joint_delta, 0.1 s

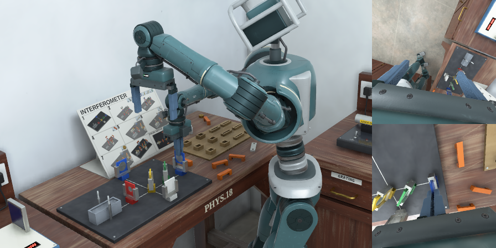R joints 59 39 -70 115 -112 99 106, 390 -135 960, 0 0 -100, -58 -81 0, 4. L joints 160 61 -127 94 -58 115 -89, 360 378 1329, 0 1 -100, 89 -46 0, 110. Torso joints 477. Base. Camera 90 1652 1824, 14 -91 -38, -99 -12 -7

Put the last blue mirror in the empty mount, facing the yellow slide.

R495500497497494495498496 B500500500
